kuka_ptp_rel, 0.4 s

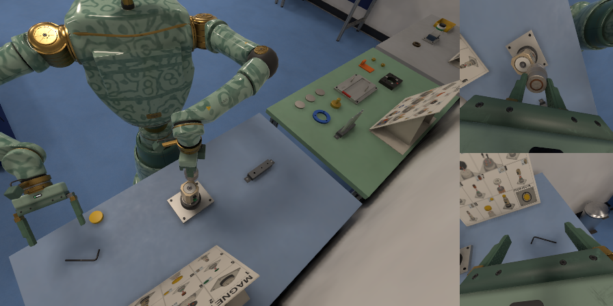R joints 69 73 -81 117 39 -48 -104, 551 -324 158, 81 13 -57, 15 -99 0, 110. L joints 109 20 -106 93 129 -93 166, 482 69 189, 2 1 -100, -93 37 -2, 36. Torso joints 370. Base. Camera 866 -15 855, -50 28 -82, 35 93 10

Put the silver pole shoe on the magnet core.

R: PTP_REL {A1 -0.01, A2 -0.01, A3 -0.02, A4 -0.12, A5 0.01, A6 0.14, A7 -0.09}
L: PTP_REL {A1 -0.95, A2 -2.84, A3 0.47, A4 -6.27, A5 1.62, A6 -1.26, A7 -2.80}
L: GRIP(0.0)
